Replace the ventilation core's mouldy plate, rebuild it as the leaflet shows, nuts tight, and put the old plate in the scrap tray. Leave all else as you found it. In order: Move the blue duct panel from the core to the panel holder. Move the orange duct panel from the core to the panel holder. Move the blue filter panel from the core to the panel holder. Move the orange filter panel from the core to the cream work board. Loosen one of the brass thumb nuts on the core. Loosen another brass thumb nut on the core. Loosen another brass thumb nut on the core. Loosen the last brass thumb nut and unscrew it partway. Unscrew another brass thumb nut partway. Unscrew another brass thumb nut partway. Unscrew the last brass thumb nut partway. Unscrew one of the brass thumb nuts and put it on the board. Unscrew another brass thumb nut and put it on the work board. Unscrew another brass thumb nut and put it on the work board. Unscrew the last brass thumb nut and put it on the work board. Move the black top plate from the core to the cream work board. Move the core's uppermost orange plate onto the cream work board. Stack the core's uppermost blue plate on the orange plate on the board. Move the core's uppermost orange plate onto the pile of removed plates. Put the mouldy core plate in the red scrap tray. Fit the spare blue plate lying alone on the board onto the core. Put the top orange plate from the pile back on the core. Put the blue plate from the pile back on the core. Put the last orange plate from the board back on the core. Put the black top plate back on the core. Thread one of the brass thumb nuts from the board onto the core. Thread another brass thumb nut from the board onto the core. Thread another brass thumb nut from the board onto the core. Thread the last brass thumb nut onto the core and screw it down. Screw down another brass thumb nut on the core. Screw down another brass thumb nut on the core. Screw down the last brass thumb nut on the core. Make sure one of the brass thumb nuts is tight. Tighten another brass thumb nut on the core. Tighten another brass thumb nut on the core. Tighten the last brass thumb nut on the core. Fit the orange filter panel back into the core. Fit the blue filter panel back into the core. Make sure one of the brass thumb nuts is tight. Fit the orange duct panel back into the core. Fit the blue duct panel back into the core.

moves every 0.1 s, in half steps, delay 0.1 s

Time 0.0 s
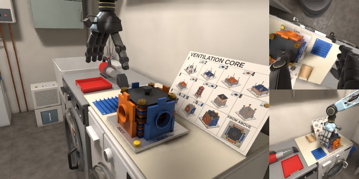C521 R481536420500600500425500567152t500408676i530590678m500590678r470590678e426409336

hold
B505500500
B517500500
B533500500
B546500500
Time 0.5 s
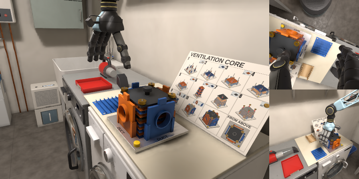C521 R484536423500600500425500567152t500408676i530590678m500590678r470590678e428409338

B552500499
B552500499
B546500500
B535500500
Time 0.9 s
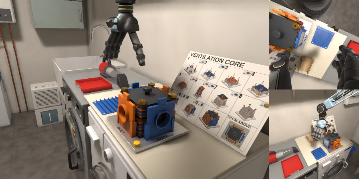C521 R498536440500600500425500567152t500408676i530590678m500590678r470590678e442409353

B519500500
hold
hold
hold
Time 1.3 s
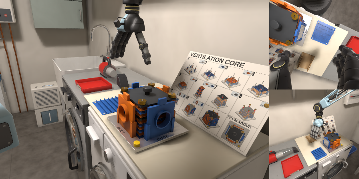C521 R503536445500600500425500567152t500408676i530590678m500590678r470590678e449409361

hold
hold
hold
hold
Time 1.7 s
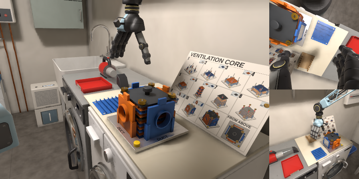C521 R503536445500600500425500567152t500408676i530590678m500590678r470590678e449409361

hold
Ri500504499r500504499
Ri500514494r500514494
Ri500522488r500522488
Ri500520488r500520488
Ri500516489r500516489
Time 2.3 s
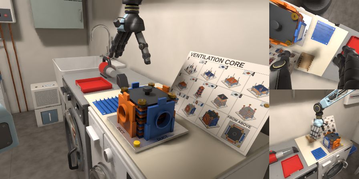C521 R503536445500600500425500567152t500408676i530603673m500590678r470603673e448409360

Ri500514489r500514489
Ri500510491r500510491
Ri500507494r500507494
Rt500501500
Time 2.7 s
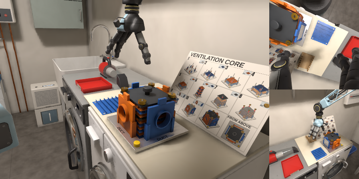C521 R503536445500600500425500567152t500407676i530622659m500590678r470622659e448409360

R501500498t500504500m500496500
R501500494t500507500m500493500
R505500487500502500500t500510500m500490500
R508500479500504500500t500511500m500490500
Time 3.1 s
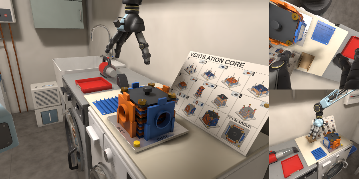C521 R503536444500600500425500567151t500411676i530625656m500586679r470625656e448409360

R513500470502504501500t500510499m500490499
R517500463502504501500t500507499m500490499
R519500455502506501500t500506500m500490500
R521502448499508502500t500506500m500489500
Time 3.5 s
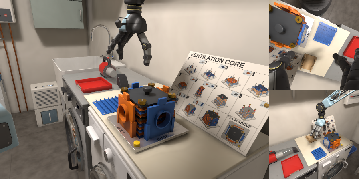C521 R506536438500600501427499569125t500424676i530625656m500572678r470625656e448408357

R524502438501508503500t500507500m500489500
R527504433502510501500t500508500m500488500
R528504428502510501500t500508500m500489500
R528504431502510501500t500508500m500489500
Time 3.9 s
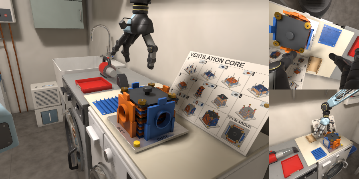C521 R511537426498600502432498573105t500431676i530625656m500559678r470625656e446406352

R529506429501510503500t500509500m500489500
R530508427502510501500t500509500m500488500
R528508428502510501500t500509499m500488500
R527510430500510500500t500509500m500488500
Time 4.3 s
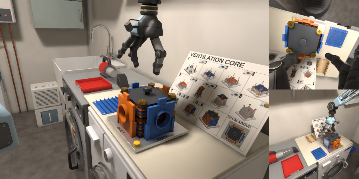C521 R517538411497600503438496578083t500440676i530625656m500546678r470625656e446405346

R528510431500510500500t500509500m500488500
R528512431501510503500t500510500m500488500
R526512434501510503500t500511500m500488500
R525512441500508500500t500512500m500489500
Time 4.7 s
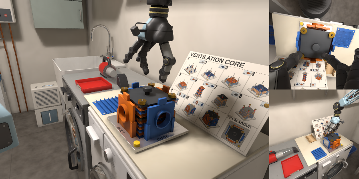C521 R523540396497600505444494582058t500450676i530625656m500531678r470625656e446404341

R521512448500508500500t500512500m500495500
R517514454502506501500t500512500m500495500
R516516461502506501500t500512500
R513516466500506500500t500512500
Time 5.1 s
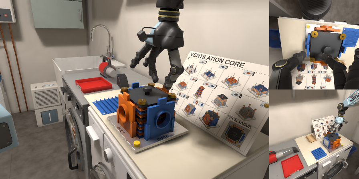C521 R528543384496600506448493585036t500463676i530625656m500522678r470625656e448405338

R510518475t500509500
R506524485500502500500t500511496i500496503m500483493r500496503
R504524493500502500500t500502500i500500501m500499500r500500501
R499522497t500503500m500503501
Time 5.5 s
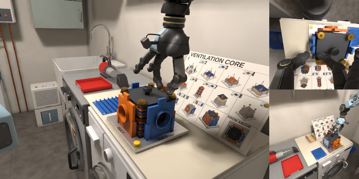C521 R530547379496600506451492587018t500475676i530624657m500516677r470624657e451406336

R497512501t500506499i500500501m500496499r500500501
Rt500501500i500501499m500505501r500501499
R500500500t500500501m500504501
hold
